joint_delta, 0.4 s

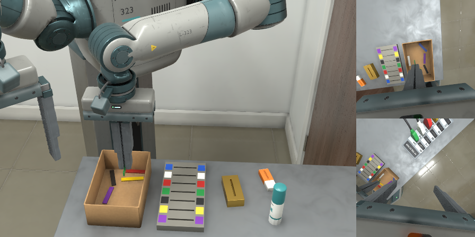R joints -21 130 24 92 127 -86 17, 536 -486 252, 0 0 -100, 0 -100 0, 128. L joints 105 -17 -91 78 105 -88 56, 462 -261 100, 0 1 -100, -62 -79 0, 2. Torso joints 604. Camera 1118 -566 719, -68 45 -58, 56 83 -1

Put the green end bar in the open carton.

L495481499489494505503498
